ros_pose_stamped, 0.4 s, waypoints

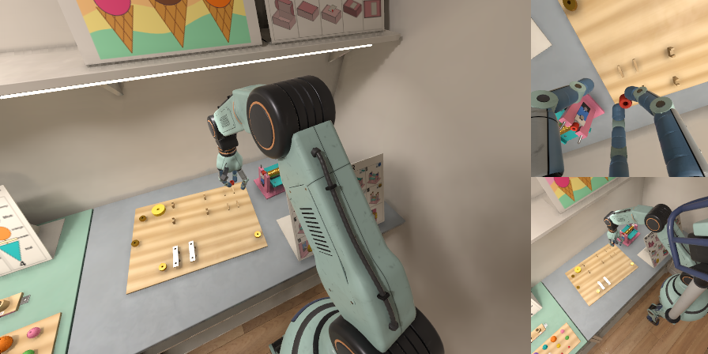R 571 80 177, -1 -1 -100, 84 54 -1, 36, tips 0 -45 147, 15 8 151, -15 7 151. Base. Camera 41 178 754, 63 -28 -72, -40 -91 0
pose: {position: {x: 0.5708, y: 0.0795, z: 0.1768}, orientation: {x: -0.481, y: -0.877, z: 0.004, w: 0.002}}
gripper: {position: 0.0363}
thumb: {thumb_x: 0.0000, thumb_y: -0.0449, thumb_z: 0.1469}
index: {index_x: 0.0151, index_y: 0.0077, index_z: 0.1507}
middle: {middle_x: -0.0151, middle_y: 0.0070, middle_z: 0.1512}
base: {forward: 0.0000, left: 0.0000, turn_left: 0.000}

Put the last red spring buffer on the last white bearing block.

pose: {position: {x: 0.6053, y: -0.0835, z: 0.1949}, orientation: {x: -0.593, y: -0.805, z: 0.010, w: -0.003}}
gripper: {position: 0.0214}
thumb: {thumb_x: 0.0000, thumb_y: -0.0453, thumb_z: 0.1470}
index: {index_x: 0.0109, index_y: 0.0074, index_z: 0.1495}
middle: {middle_x: -0.0105, middle_y: 0.0060, middle_z: 0.1498}
base: {forward: 0.0000, left: 0.0001, turn_left: 0.000}
